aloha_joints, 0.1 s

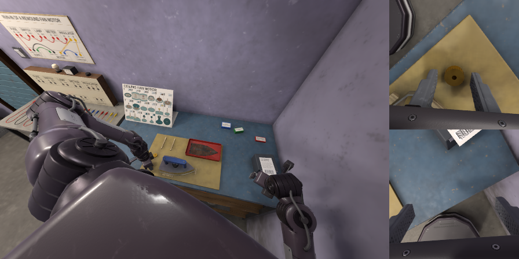R joints -5 11 -23 119 -15 -91 41, 433 -101 237, 34 0 -94, 0 -100 0, 110. L joints 39 82 -104 92 -25 -8 74, 226 483 40, 0 0 -100, 37 93 0, 44. Torso joints 933. Head 36 51. Camera 114 47 838, 51 37 -78, 59 -81 0
[0.677, 1.430, -1.817, 1.600, -0.432, -0.138, 1.289, 0.40, -0.093, 0.200, -0.410, 2.077, -0.254, -1.591, 0.708, 1.00, 0.933, 0.629, 0.891]

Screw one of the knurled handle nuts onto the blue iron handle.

[0.749, 1.388, -1.928, 1.562, -0.393, -0.128, 1.309, 0.40, -0.095, 0.200, -0.409, 2.078, -0.254, -1.590, 0.708, 1.00, 0.933, 0.627, 0.892]
